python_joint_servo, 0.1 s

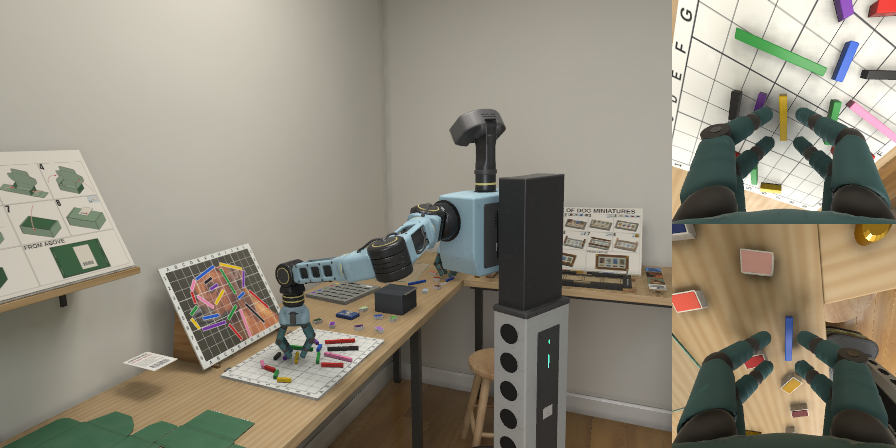R joints 66 56 -75 82 -102 83 11, 520 -348 36, 0 0 -100, -97 -23 0, 26, tips 19 -21 131, 19 21 132, -19 20 131, -19 -20 131. L joints 103 123 -115 105 -100 79 -142, 228 586 36, 0 0 -100, -59 -81 0, 23, tips 19 19 131, 19 -19 131, -19 -18 131, -19 19 131. Torso joints 654. Base. Camera -922 1249 585, 81 -57 -15, -58 -81 -4
right.servo_j([1.158, 0.979, -1.311, 1.423, -1.785, 1.453, 0.200])
right.gripper.move(0.026)
right.move_thumb(0.019, -0.021, 0.131)
right.move_index(0.019, 0.021, 0.132)
right.move_middle(-0.019, 0.020, 0.131)
right.move_ring(-0.019, -0.020, 0.131)
left.servo_j([1.804, 2.150, -2.004, 1.831, -1.754, 1.376, -2.472])
left.gripper.move(0.023)
left.move_thumb(0.019, 0.019, 0.131)
left.move_index(0.019, -0.019, 0.131)
left.move_middle(-0.019, -0.018, 0.131)
left.move_ring(-0.019, 0.019, 0.131)
torso.move(0.654)
base.move(0.000, 0.000, 0.000)

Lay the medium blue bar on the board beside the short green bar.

right.servo_j([1.161, 0.979, -1.310, 1.424, -1.784, 1.457, 0.200])
right.move_index(0.019, 0.021, 0.131)
left.servo_j([1.816, 2.124, -1.925, 1.932, -1.745, 1.466, -2.298])
left.gripper.move(0.026)
left.move_thumb(0.019, 0.021, 0.131)
left.move_index(0.019, -0.021, 0.131)
left.move_middle(-0.019, -0.020, 0.131)
left.move_ring(-0.019, 0.020, 0.131)
torso.move(0.652)
